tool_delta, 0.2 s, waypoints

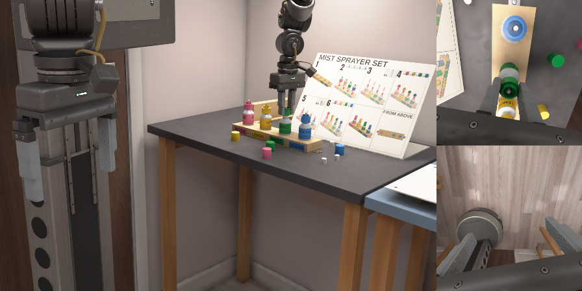R -180 217 572, 0 100 0, -52 0 -86, 110. L 220 340 1499, 0 100 0, -83 0 -56, 27. Base. Camera 447, 0 29 96, 100 -1 0

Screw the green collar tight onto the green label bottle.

R500501500 L500500506500500545473 B500500500
